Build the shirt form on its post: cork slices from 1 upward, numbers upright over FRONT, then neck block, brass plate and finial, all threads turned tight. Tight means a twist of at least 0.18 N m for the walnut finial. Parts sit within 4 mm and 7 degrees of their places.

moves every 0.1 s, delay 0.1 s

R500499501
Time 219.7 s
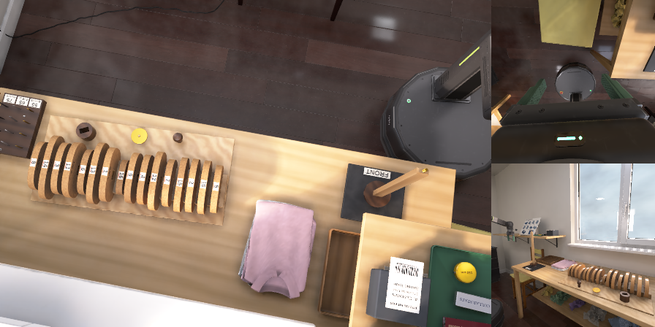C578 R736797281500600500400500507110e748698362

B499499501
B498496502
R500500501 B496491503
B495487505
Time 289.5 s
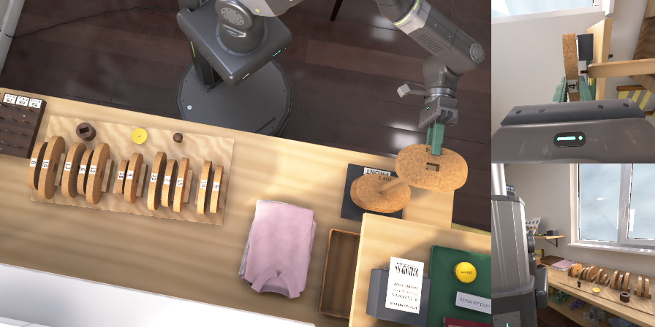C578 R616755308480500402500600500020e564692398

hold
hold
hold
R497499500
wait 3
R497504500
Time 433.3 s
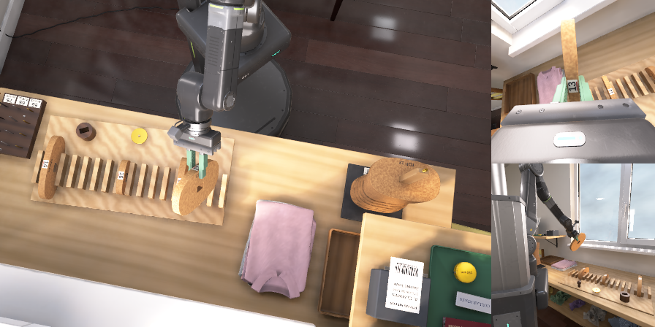C578 R476781302495565424411531533020e500671403

R553473496487500493500
R553473497487500492500
R553473498488500491500
R554474498488500490500
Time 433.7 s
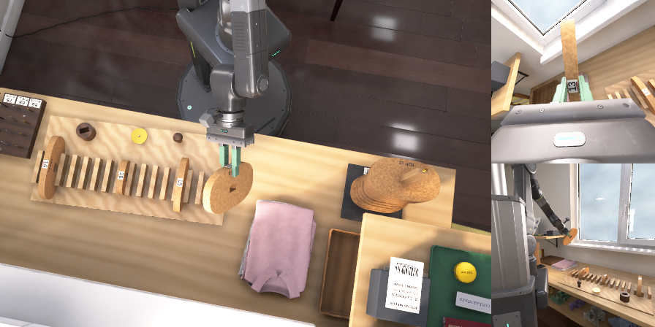C578 R498770301499549413415546527020e504670412

R553475499488499490500
R553477499489499489500
R554478500490500489500
R554479501491500489500
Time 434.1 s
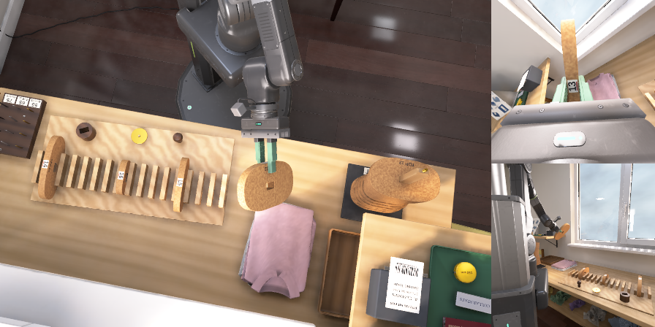C578 R521760300505534406424562518020e507669416

R553480502491500488500
R553482502492501487500
R553483502492502487500
R553484503493502487500
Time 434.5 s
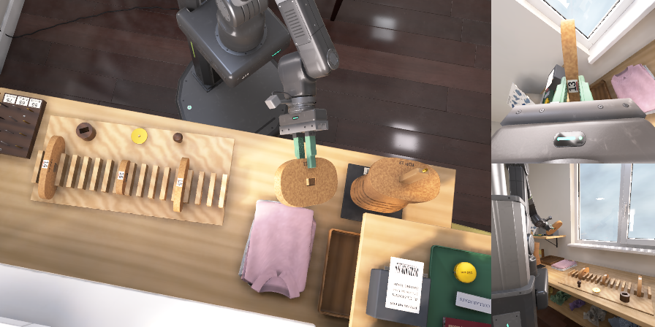C578 R544752301508520402437577510020e511670414

R553486504494502487500
R552488504494503486500
R552490505494504486500
R552491505495505486500
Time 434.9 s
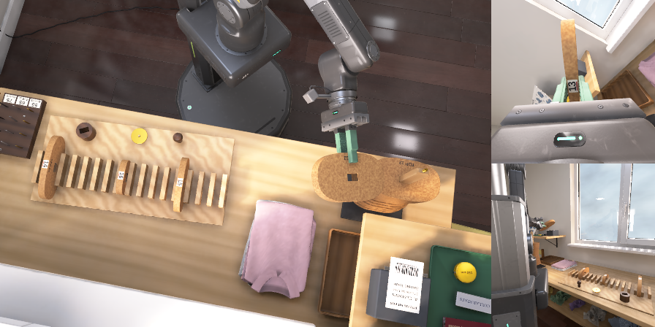C578 R567746302507509401454589505020e521671409

R552493506495506486500
R551496507495507485500
R550499507496508485500
R549502507496509485500
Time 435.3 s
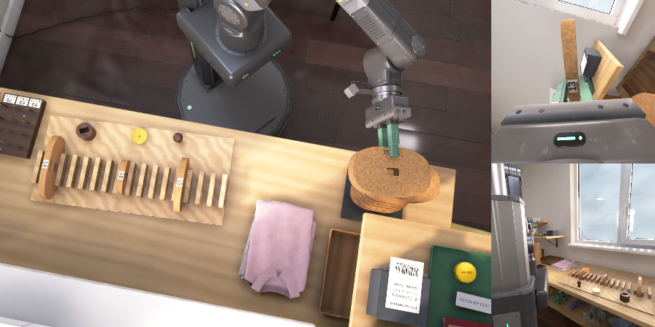C578 R590743305498502400475597502020e537676404

R545507507497510485500
R539512507498510486500
R530516506498507491500
R521519504499504496500
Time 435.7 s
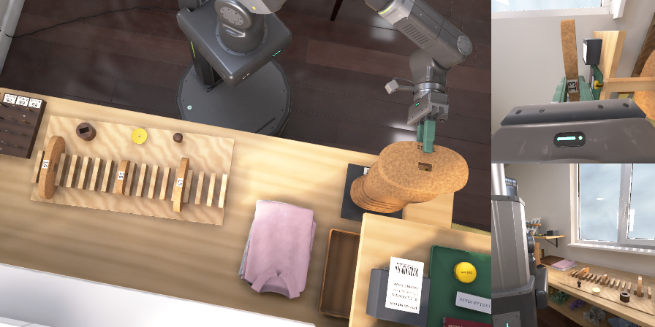C578 R610747307483500401497600501020e555686400

R510516502
R502512501
R499506500
R499501500
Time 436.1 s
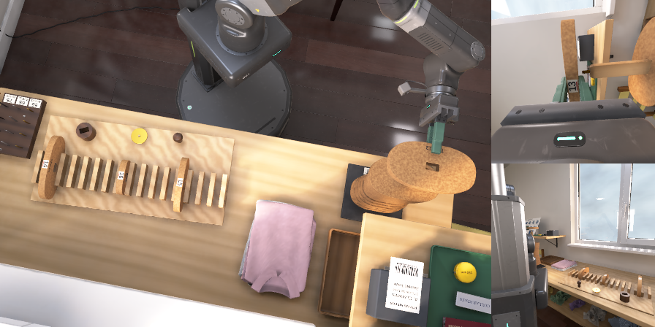C578 R616754309479500402500600500020e564692398

hold
hold
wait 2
R496499500
hold
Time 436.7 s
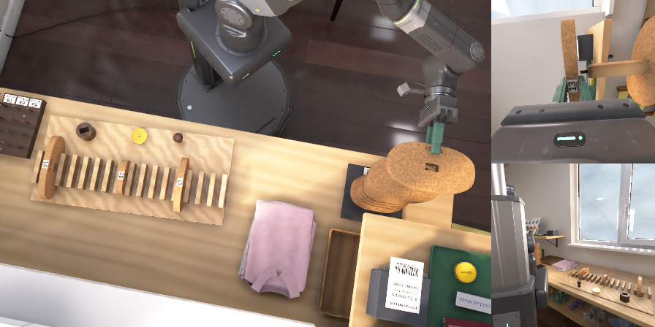C578 R616755308480500402500600500020e564692398

hold
hold
R499504501
R499510501
R499513501
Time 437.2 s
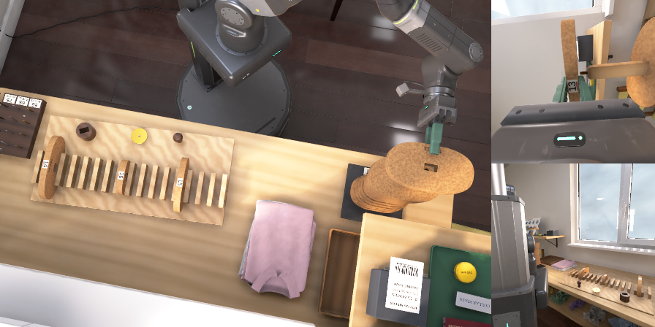C578 R615755308480500402500600500020e564692398

R499513501
R498511500
R498510500
R498514500
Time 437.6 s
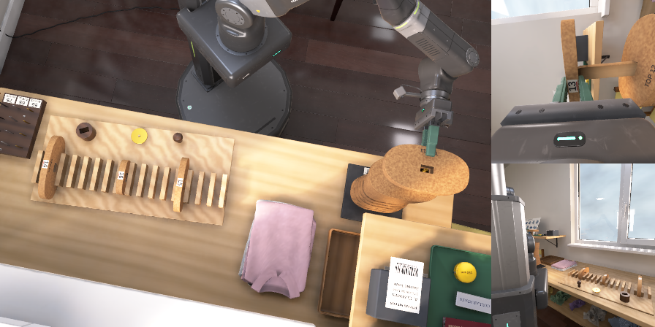C578 R616761309480500402500600500020e567695397

R499520501
R499531501
R499540500500500500500
R499539500
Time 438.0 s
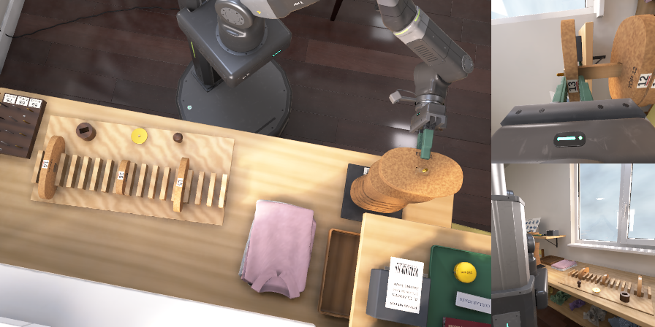C578 R616771309480500402500600500020e571700395

R498532501
R498522501
R498514501500500500510
R499506500500500500506
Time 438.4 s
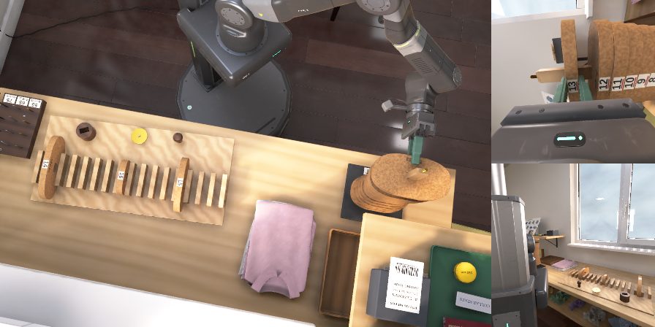C578 R616785309480500402500600500020e578708392

hold
hold
hold
hold
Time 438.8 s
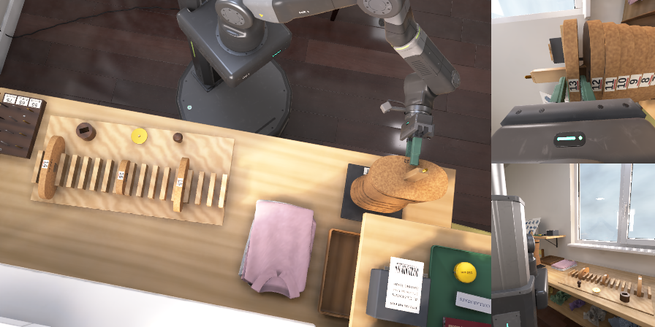C578 R616787309480500402500600500027e579709391

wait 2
R499499502
R499500505
R500500509
R501500513
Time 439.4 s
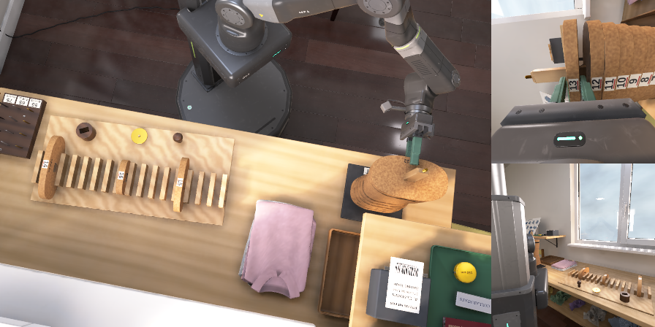C578 R616787309480500402500600500026e579709391

R502500517
R500500521501500501500
R490500524502498504500
R476500523502498507500
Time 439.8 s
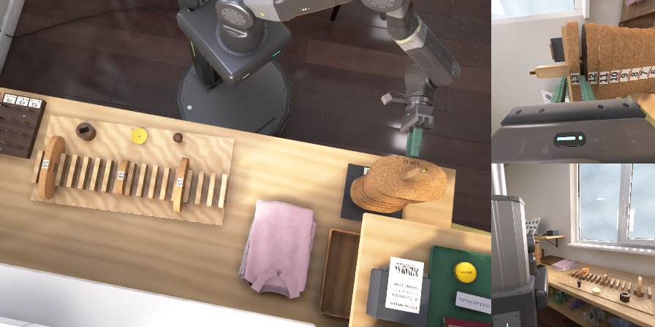C578 R617788316480500402499600501026e580708395

R460501517503500508500
R449502509504502509500
R444503503506501511500
R445504500507499512500
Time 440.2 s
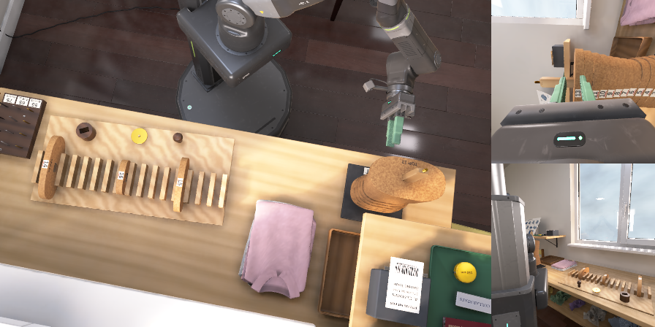C578 R602788324481503402488599505026e575702398

R448505497509497513500
R451506496511495514500
R449506495512495513500
R447506494513495512500
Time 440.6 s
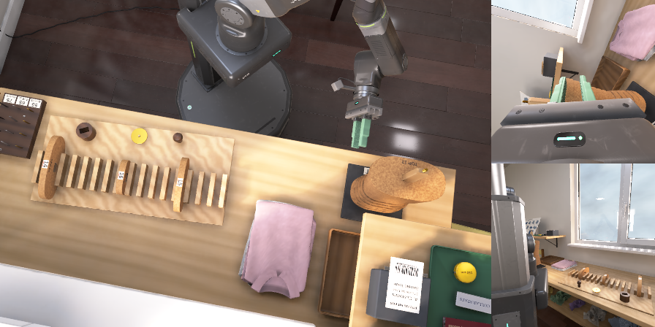C578 R580791323485512402468593516026e565694396

R446507493514495511500
R445508494514496510500
R444508494513497509500
R445508493513498508500
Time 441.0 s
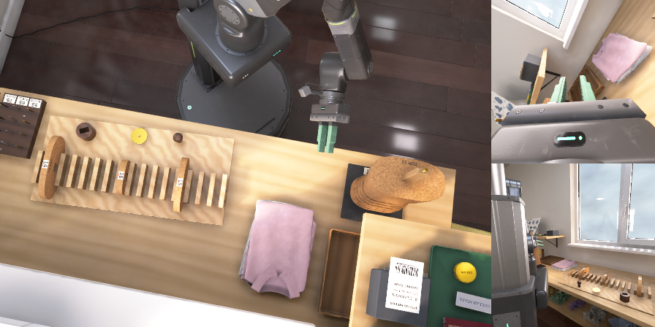C578 R557794320488529405451581531026e549685392

R445508493513499506500
R445508493512499505500
R444509493512500505500
R445509493511501504500
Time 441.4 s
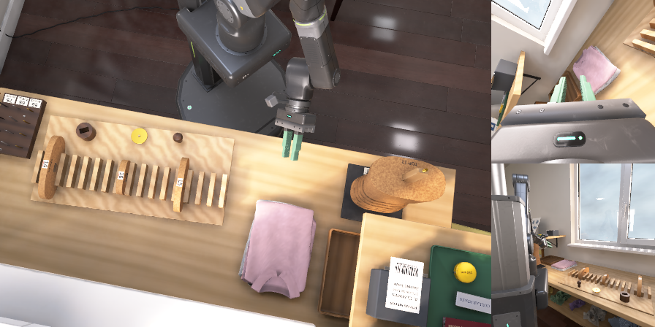C578 R533798316488545412442569543026e532680389

R445508493511501503500
R445509494511500503500
R445508494510500503500
R446509494510500503500
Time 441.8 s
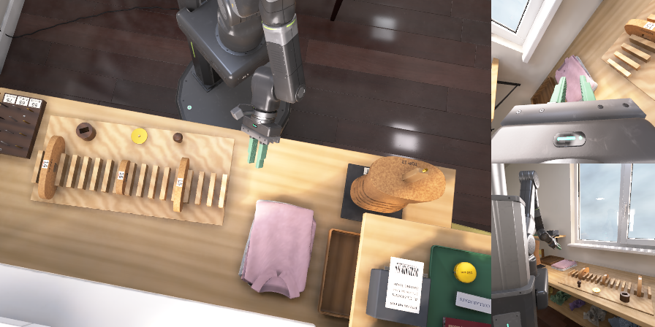C578 R509802313485559420439557554026e517677386

R446509494510499502500
R445509495510498502500
R445509496510498502500
R446510496510497502500
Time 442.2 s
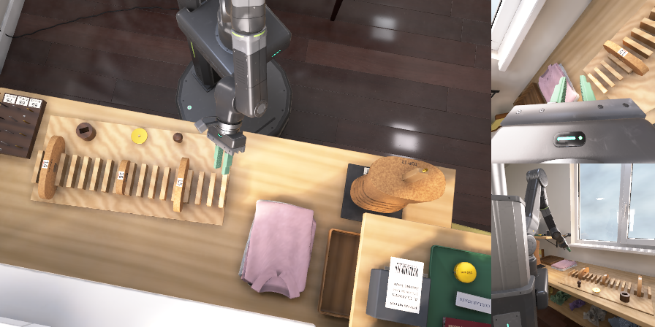C578 R485806310484569430436547561026e504677384

R447510496509495501500
R446510498509495501500
R446510499509494502500
R447510500510493502500
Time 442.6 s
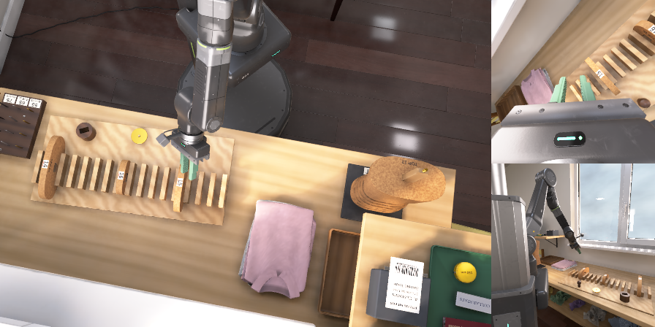C578 R461810308488579439431537562026e491680379

R447510500510492501500
R447510501509491501500
R446510502509490502500
R447509503509489502500
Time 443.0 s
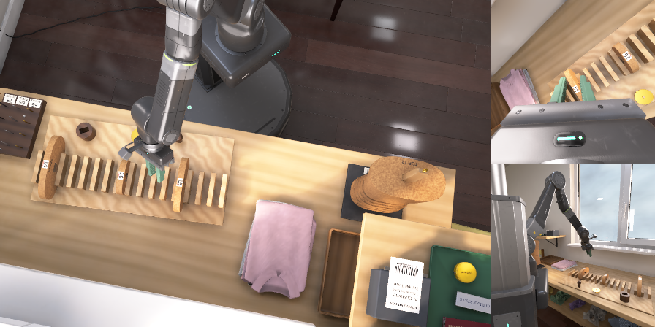C578 R438815307493586450423527557026e477686374

R448509503510489502500
R447509504510488502500
R447509505510488501500
R447509507510488501500
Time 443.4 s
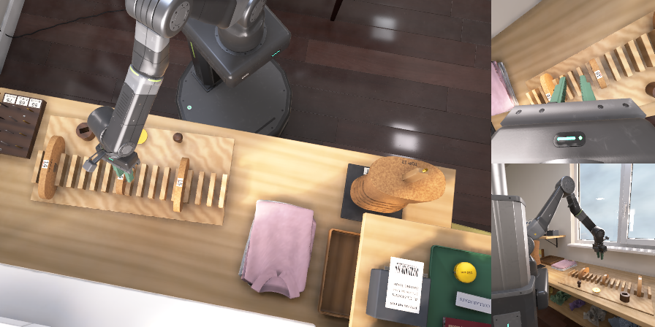C578 R412820309500593464412517544026e458697369

R447509508510488502500
R447509509510488502500
R447509510510488502500
R447509511511488502500
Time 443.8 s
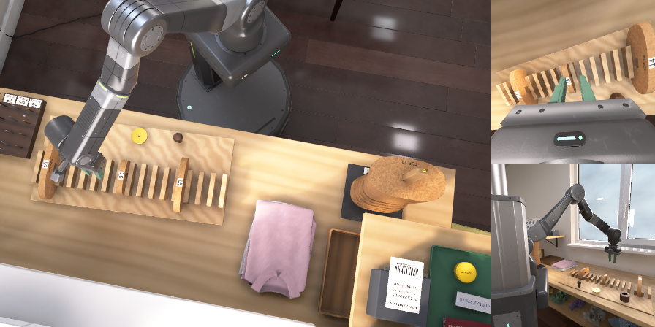C578 R391823311503597477405510531026e448706366

R448510513511489501500
R448510514511490501500
R448511516510492502500
R450512516508494503500
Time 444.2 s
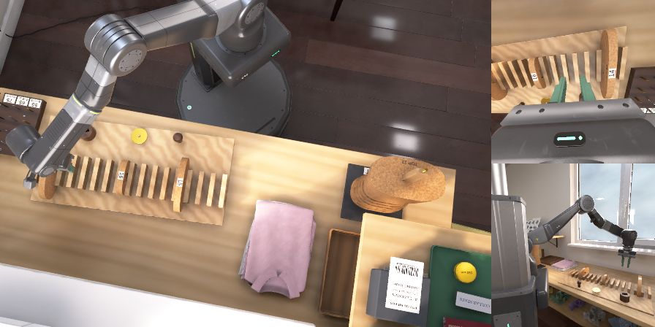C578 R368828317505600494401505515026e434723362

R456514515503498503500
R466515512499502503500
R481514507499503503500
R494513502
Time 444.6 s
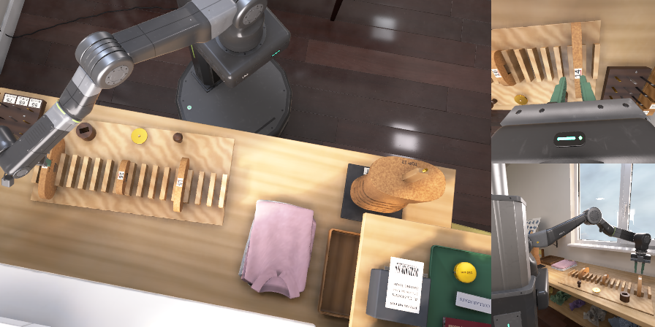C578 R348834323502600501401501512026e423739363

hold
R501502500
hold
hold
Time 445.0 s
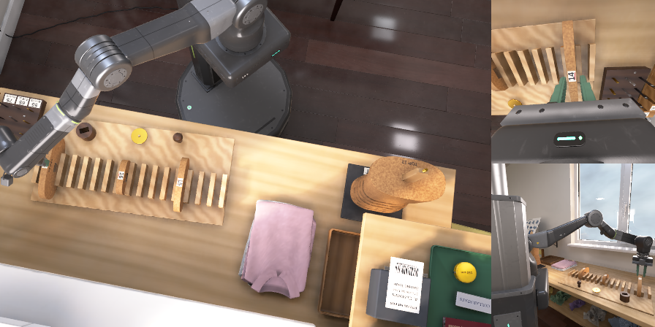C578 R346838324500600501401500513026e422742363

hold
hold
R502499500
R504499500
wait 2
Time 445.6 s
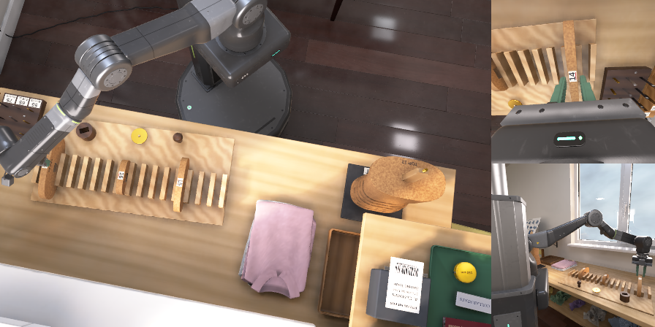C578 R347838323500600501401500513026e423742363

hold
R501504501
R501509501
R501514501
R501517500
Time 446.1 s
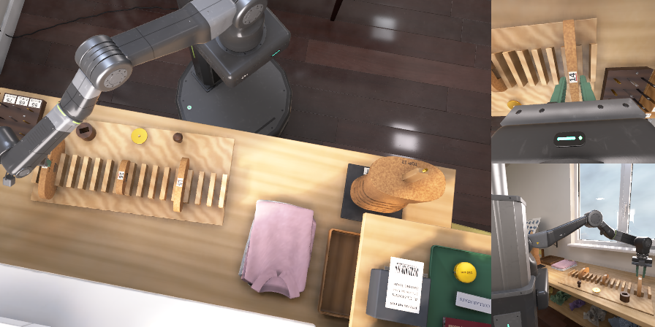C578 R347840324500600501401500513026e422743362

R501517500
R501512500
R501506501
hold
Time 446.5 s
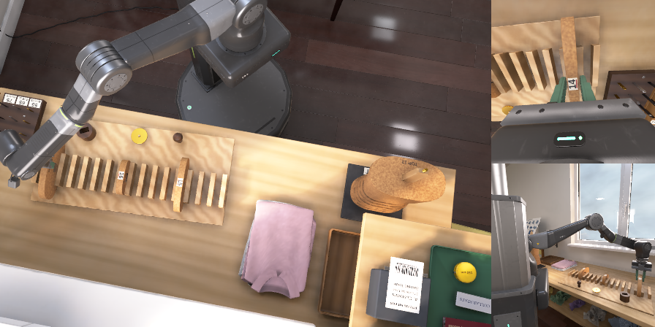C578 R347847324500600501401500513026e421747362

hold
R502499500499500500474
hold
R501499500
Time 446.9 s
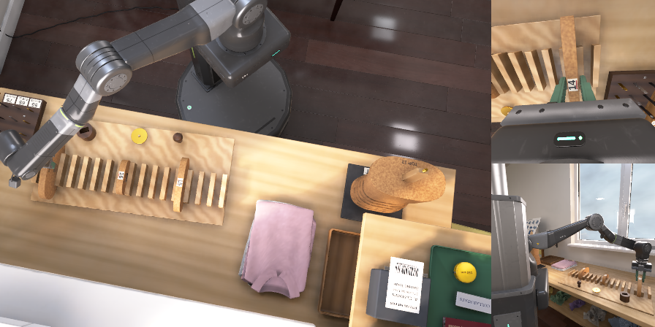C578 R347847324500600500401500513026e421747362

hold
hold
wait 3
R501493500
R501485500
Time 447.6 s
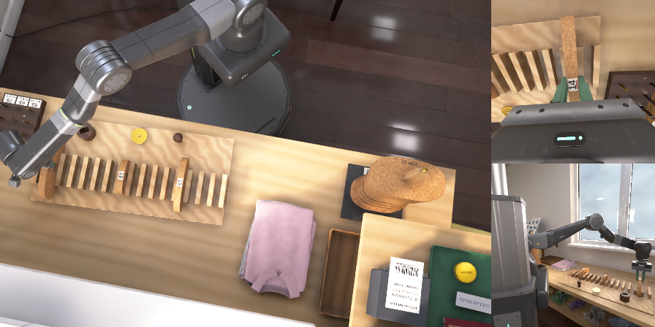C578 R347847324500600500401500513020e421747362

R502470500
R507460499499501500500
R521457495494505501500
R535461491489508501500
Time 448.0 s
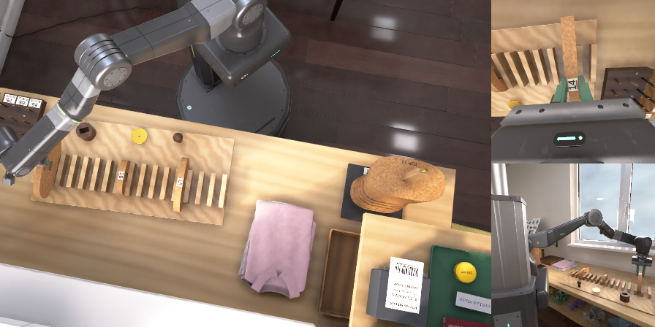C578 R348836323500600499401500514020e423739363

R544465489488508500500
R548469488489507500500
R549471488490507500500
R549471489490507499500
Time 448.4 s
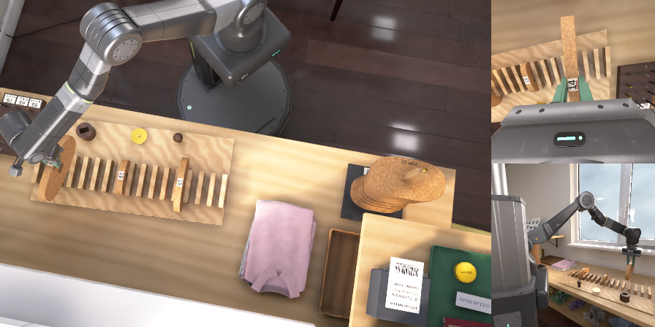C578 R365821319498598483403502525020e436715368

R550473489490507499500
R550474489489507500500
R550474490489506500500
R551473491490506500500
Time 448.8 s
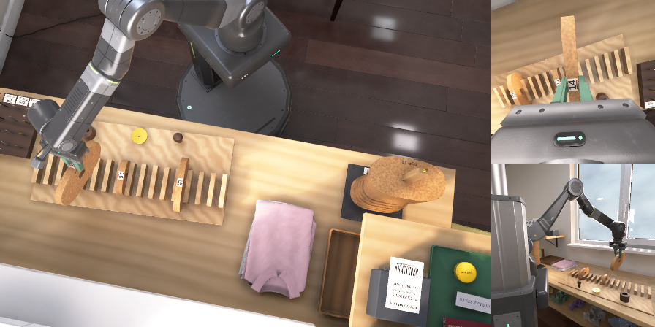C578 R389808313494594466407507536020e455694376

R551474491489506500500
R551474491489506500500
R550474492489505500500
R550475492488505500500
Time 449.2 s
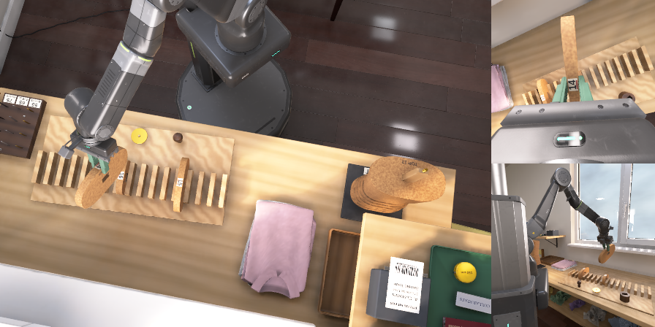C578 R411797309490587452411513543020e472682384

R551475492488505499500
R551475493488505499500
R552475493487504499500
R552475494487503498500
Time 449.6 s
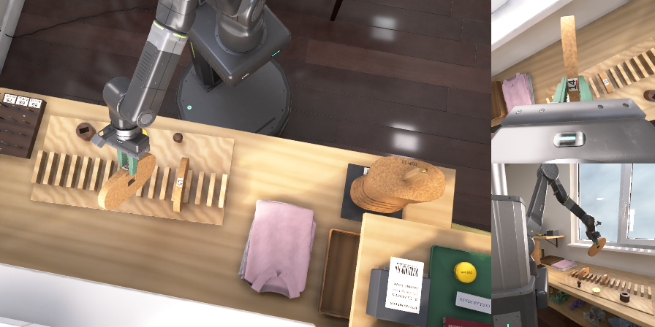C578 R433787306486577438414522546020e486675394

R552475494487503498500
R552476495487503497500
R554476495487502497500
R554476496487501496500
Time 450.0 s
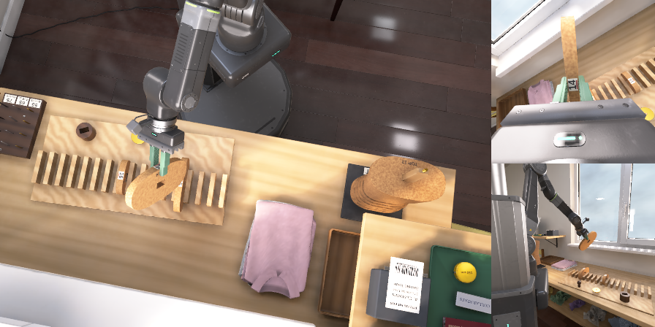C578 R452778304485566426417532546020e494671403

R555477496487501495500
R555477496487500494500
R556476497487500494500
R556476498488499493500
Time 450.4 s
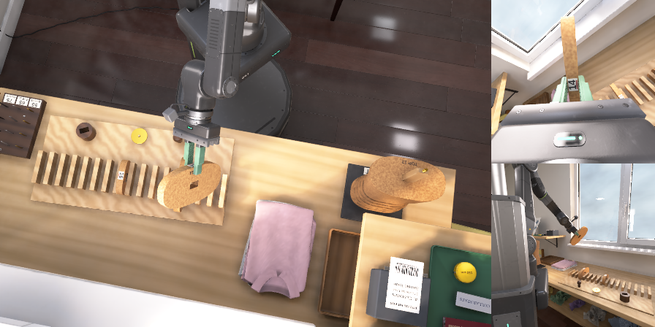C578 R475769302487551415421546540020e501669413

R557478498488499492500
R557479498489499492500
R557480499489498491500
R556481500490498490500
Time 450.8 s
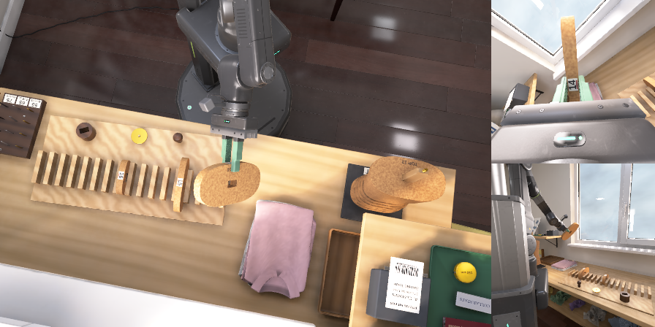C578 R499760301492537407427561530020e504669419

R557483500491498490500
R557484501491499490500
R557486501491499490500
R557487502492499489500
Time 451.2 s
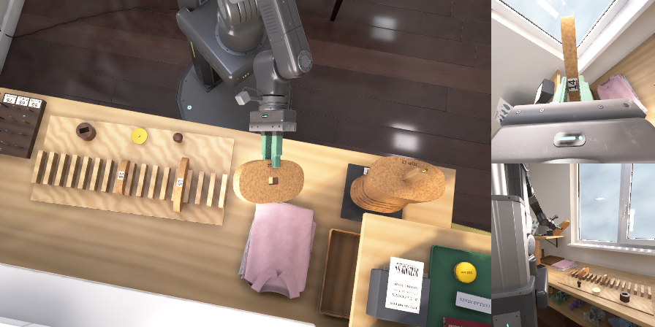C578 R523752301498524403436575520020e506669419

R556488502493500489500
R556489502494500489500
R556491503494501489500
R556492504494502489500
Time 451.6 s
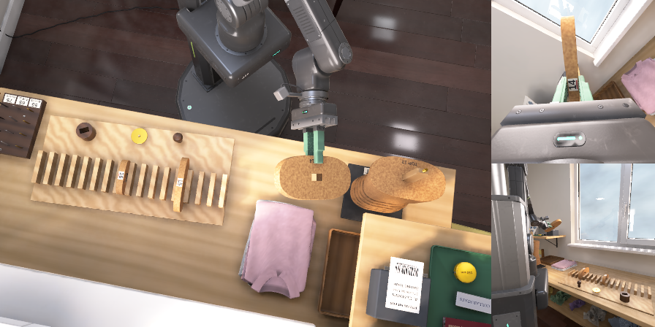C578 R547747302501514401450586512020e512670414

R556494504495502489500
R555495504495503488500
R554497504495504488500
R554499504495505488500
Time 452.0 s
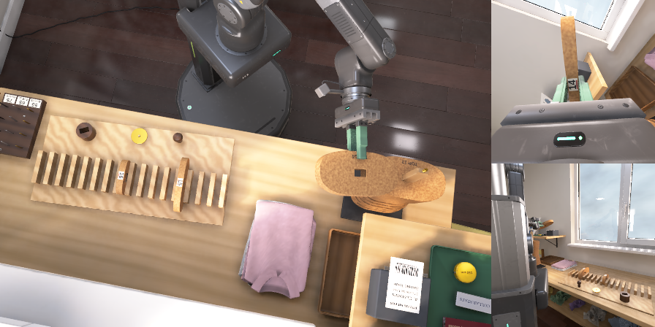C578 R575745304497506400468595507020e530674406

R554501505495506487500
R553503505495507486500
R551506505496509486500
R548509505496509486500
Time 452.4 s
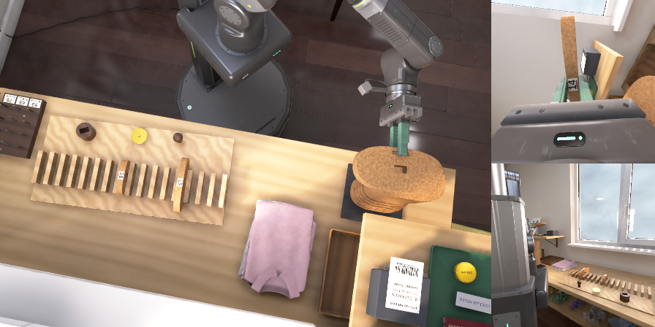C578 R596746306489501401485599503020e544680402

R541513505497506490500
R531515504498502495500
R517514502
R505511500500500500500
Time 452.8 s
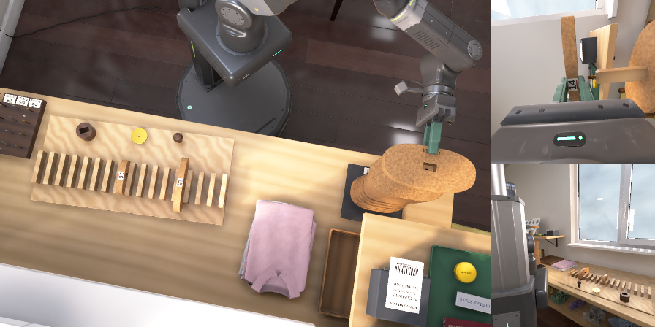C578 R614751308479500402500600500020e561690398

R499505500
R498501500
hold
hold
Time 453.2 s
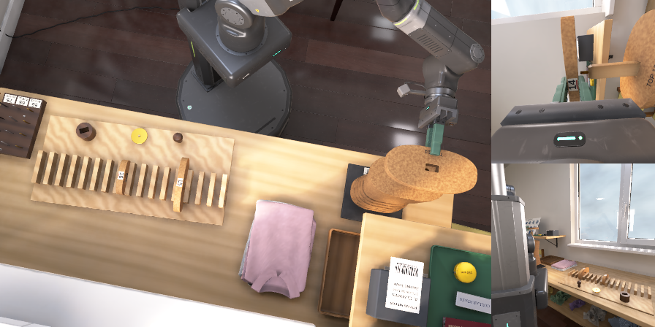C578 R616755308479500402500600500020e564692398

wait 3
R496499501
hold
R497498500
hold
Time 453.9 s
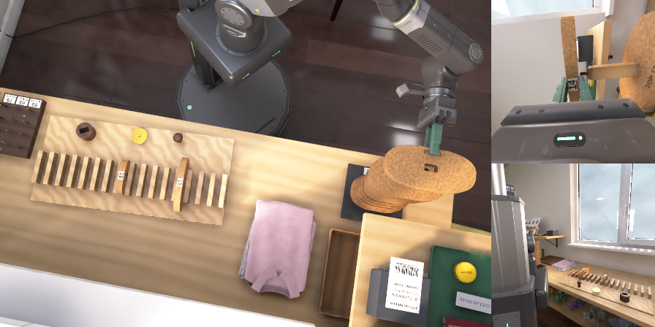C578 R615755308479500402500600500020e563692398

hold
R499504501
R500509502
R500512502
R499513501
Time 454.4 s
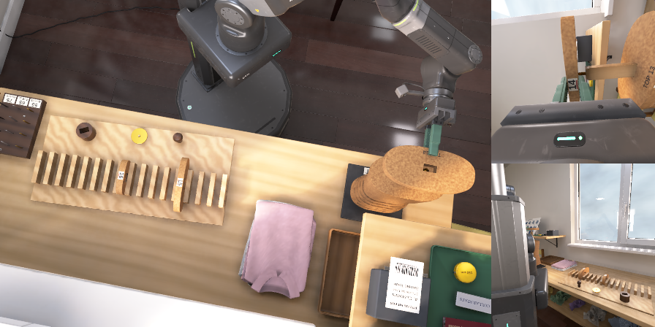C578 R615757308479500402500600500020e564693397

R498511500
R498509500
R499511500
R499515501
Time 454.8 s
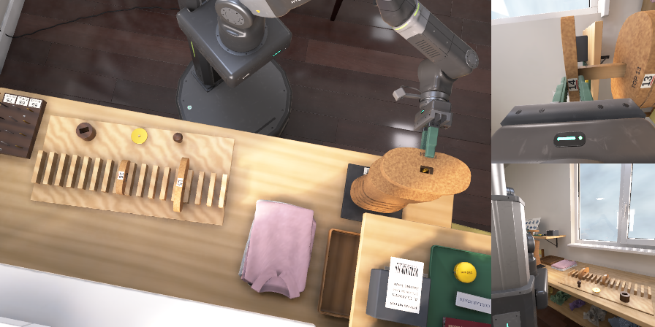C578 R615762308479500402500600500020e567695396

R499524500
R498531500
R498531500
R498527501
